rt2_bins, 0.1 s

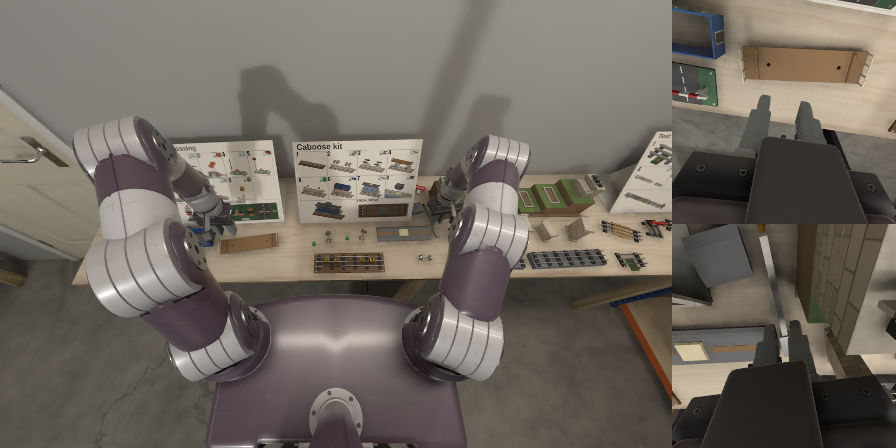R 491 -364 44, -3 -4 -100, 19 -98 3, 14. L 395 341 141, 0 0 -100, 1 -100 0, 30. Base. Head 0 60. Camera 10 0 859, 49 0 -87, 0 -100 0

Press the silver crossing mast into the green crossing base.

0 128 128 128 128 128 128 217 128 128 128 128 128 128 173 128 128 128 128 128
